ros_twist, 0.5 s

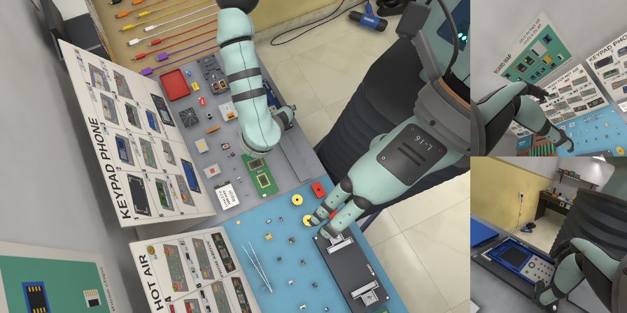R 273 -268 26, -15 -42 -90, -95 32 1, 33, tips 13 8 92, 13 70 92, 5 37 61. L 471 -28 463, 0 0 -100, -100 0 0, 81, tips 13 10 103, 18 -89 104, 3 -90 105. Base. Camera 614 -52 799, -23 -25 -94, -71 70 -1

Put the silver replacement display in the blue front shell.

right_twist: {linear: {x: 0.011, y: -0.013, z: 0.010}, angular: {x: 0.02, y: -0.01, z: -0.24}}
right_gripper: {position: 0.034}
right_thumb: {thumb_x: 0.000, thumb_y: -0.002, thumb_z: 0.002}
right_index: {index_x: 0.000, index_y: 0.002, index_z: 0.002}
right_middle: {middle_x: 0.000, middle_y: 0.000, middle_z: 0.000}
left_twist: {linear: {x: 0.000, y: 0.000, z: 0.000}, angular: {x: 0.00, y: 0.00, z: 0.00}}
left_gripper: {position: 0.081}
left_thumb: {thumb_x: 0.000, thumb_y: 0.000, thumb_z: 0.000}
left_index: {index_x: 0.000, index_y: 0.000, index_z: 0.000}
left_middle: {middle_x: 0.000, middle_y: 0.000, middle_z: 0.000}
cmd_vel: {linear: {x: 0.000, y: 0.000}, angular: {z: 0.000}}
